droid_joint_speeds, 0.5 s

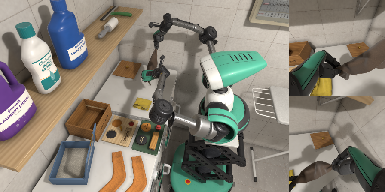R joints 159 54 -116 92 96 -105 84, 498 -317 345, -3 21 -98, 58 -79 -19, 0, tips 15 37 126, 24 49 125, 6 48 126, -10 43 56, -22 42 51. L joints 120 15 -95 101 62 -63 117, 518 -162 190, 10 -54 -83, -99 -14 -3, 0, tips 14 -40 125, 24 -50 125, 5 -47 126, -10 -43 56, -22 -42 51. Torso joints 196. Base. Camera 243 861 1043, 20 -69 -70, -96 -28 0

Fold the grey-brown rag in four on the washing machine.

[-0.31, 0.86, 0.28, 0.60, -0.35, 0.44, -1.11, 1.00, 0.000, 0.000, 0.000, 0.000, 0.000, 0.000, 0.000, 0.000, 0.000, 0.000, 0.000, 0.000, 0.000, 0.000, 0.000, 0.22, -0.29, 0.06, -0.24, 0.46, -0.44, -0.55, 1.00, 0.000, 0.000, 0.000, 0.000, 0.000, 0.000, 0.000, 0.000, 0.000, 0.000, 0.000, 0.000, 0.000, 0.000, 0.000, 0.000, 0.000, 0.000, 0.000]
